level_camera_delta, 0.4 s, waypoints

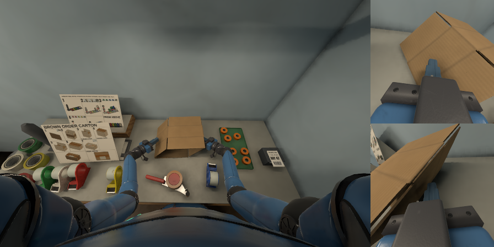R 119 822 499, -68 28 68, 73 24 64, 0. L -218 822 482, 60 29 74, 80 -24 -56, 0. Base. Head 0 52. Camera 904, 0 79 61, 100 0 0

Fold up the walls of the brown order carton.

R472499496496501499501 L518500500497502499500 B500500500
